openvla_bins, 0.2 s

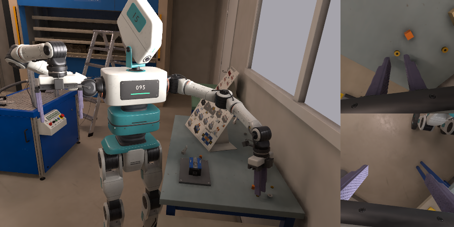R -429 14 946, -6 94 33, 90 -10 42, 128. L 394 337 1043, 5 98 21, 76 -18 62, 30. Base. Camera 678, 6 -94 -33

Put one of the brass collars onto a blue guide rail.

128 128 128 128 128 128 255 128 132 130 128 128 128 60 128 128 128
